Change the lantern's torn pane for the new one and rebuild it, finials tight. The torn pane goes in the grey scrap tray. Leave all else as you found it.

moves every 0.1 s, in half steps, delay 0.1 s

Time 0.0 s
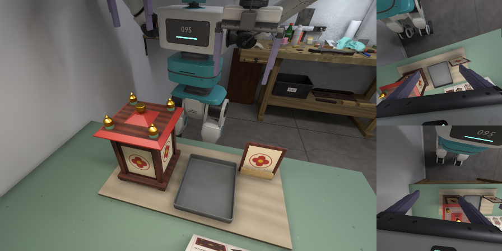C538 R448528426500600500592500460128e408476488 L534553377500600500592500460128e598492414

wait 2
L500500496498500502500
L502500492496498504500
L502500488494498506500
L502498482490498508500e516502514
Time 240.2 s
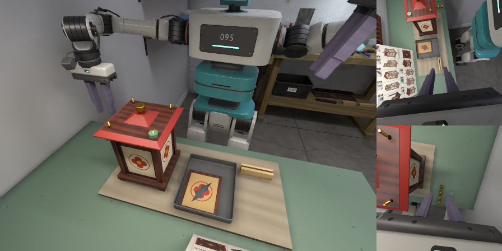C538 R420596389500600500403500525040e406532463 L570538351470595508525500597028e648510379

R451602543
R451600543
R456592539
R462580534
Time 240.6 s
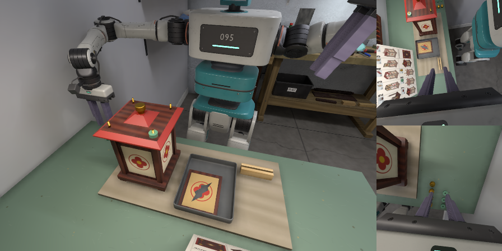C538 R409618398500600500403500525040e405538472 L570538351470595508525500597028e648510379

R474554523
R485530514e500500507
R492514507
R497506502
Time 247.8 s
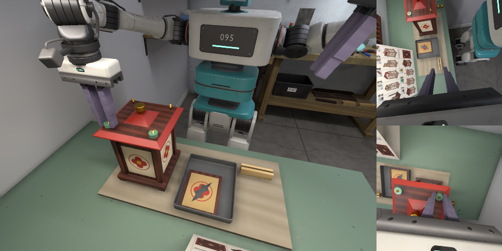C538 R442575349500600500403500525023e427519422 L570538351470595508525500597028e648509379

hold
hold
hold
hold
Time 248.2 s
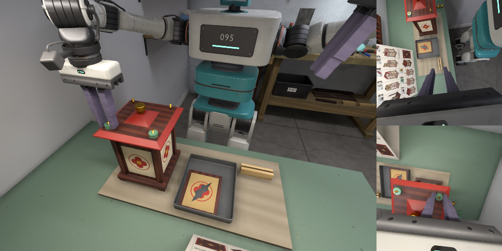C538 R442576349500600500403500525036e427519422 L570538351470595508525500597028e648509379

hold
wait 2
R500488500
R499476503500500500504
R495464510
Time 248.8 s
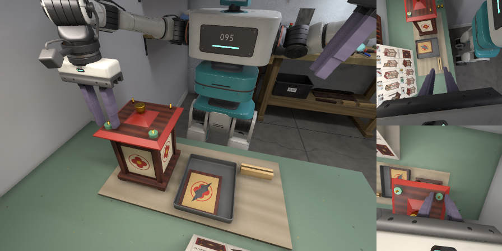C538 R442573349500600500403500525036e427518422 L570538351470595508525500597028e648509379

R485462525
R467484557
R453512585
R445538594
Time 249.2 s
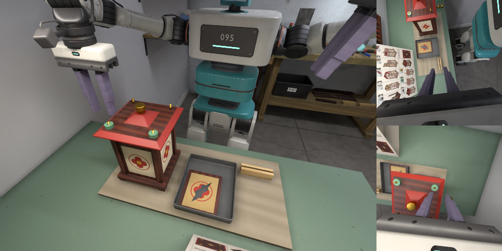C538 R436570360500600500403500525040e420518432 L570538351470595508525500597028e648510379

R445552594
R452568590
R456578582
R458586574
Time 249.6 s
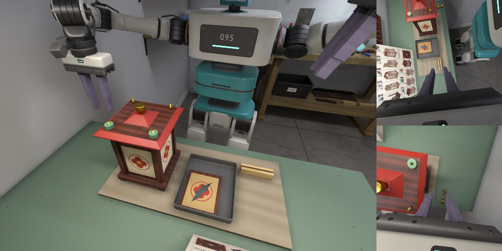C538 R425584380500600499403500525040e409526453 L570538351470595508525500597028e648510379

R460590569
R463594567
R463594567
R463594567
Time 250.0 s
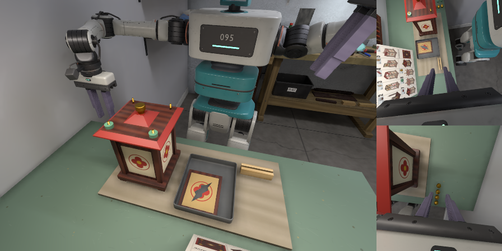C538 R416604394500600500403500525040e406535469 L570538351470595508525500597028e648510379

R463592567
R466582560
R472570550
R481548535
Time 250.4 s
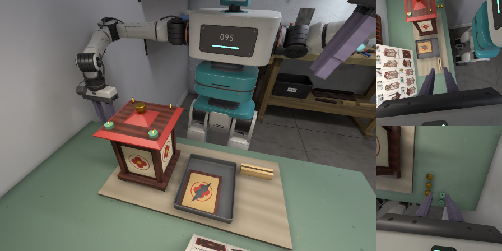C538 R410620406500600500403500525040e406539479 L570538351470595508525500597028e648510379

R489528521
R494514509
R498506504
R498502501
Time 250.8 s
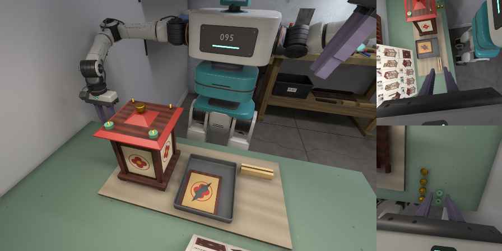C538 R408626410500600500403500525040e406540483 L570538351470595508525500597028e648510379

hold
hold
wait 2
R502510499500500500494
R500522500
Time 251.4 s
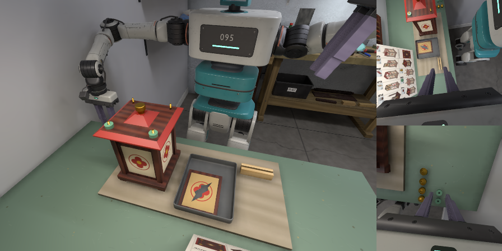C538 R408627410500600500403500525040e406541483 L570538351470595508525500597028e648509379

R500536500e495498489
R500544500
R499536498
R501526502
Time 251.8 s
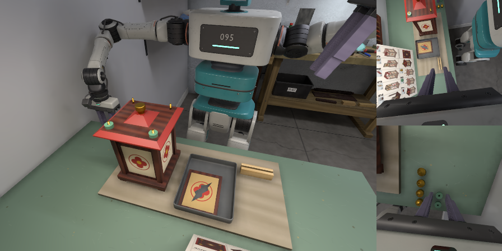C538 R407635410500600500403500525034e406541480 L570538351470595508525500597028e648509379

R500512500
hold
hold
R500500500500500500483
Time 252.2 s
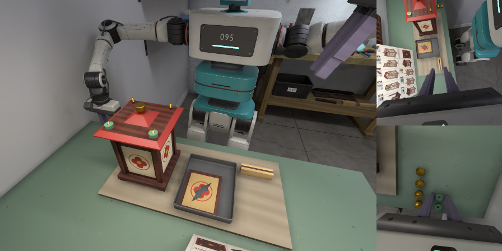C538 R407637410500600500403500525034e406541480 L570538351470595508525500597028e648509379

hold
hold
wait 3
R500486500
R500470500
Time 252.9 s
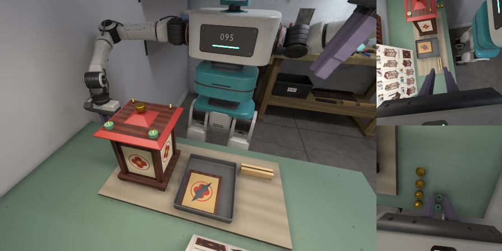C538 R408637410500600500403500525023e406541480 L570538351470595508525500597028e648509379

R505450497
R515434493
R531420486
R545410478
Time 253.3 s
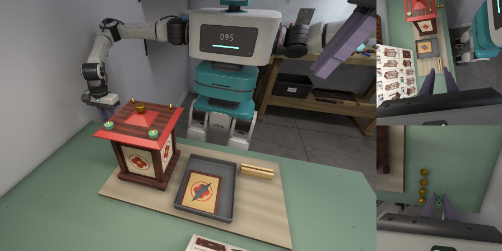C538 R410625409500600500403500525023e406539482 L570538351470595508525500597028e648509379

R553400472
R557392470
R560390468e498464459
R560390468e501458451
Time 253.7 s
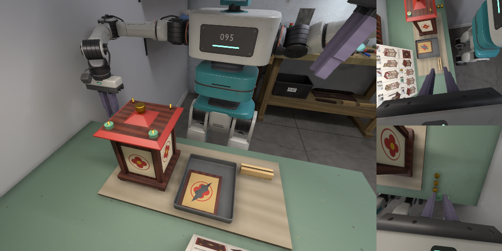C538 R421602403500600499403500525023e406534476 L570538351470595508525500597028e648510379

R561390470
R563394469
R573406463
R587424454
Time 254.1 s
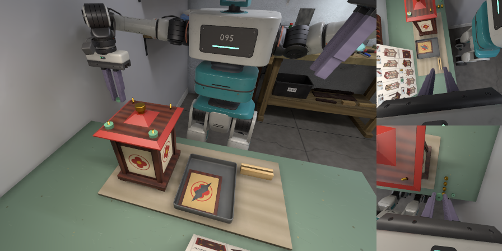C538 R435578396500600500403500525023e407525462 L570538351470595508525500597028e648510379

R602448448
R609468444
R612484442e546460407
R614494441
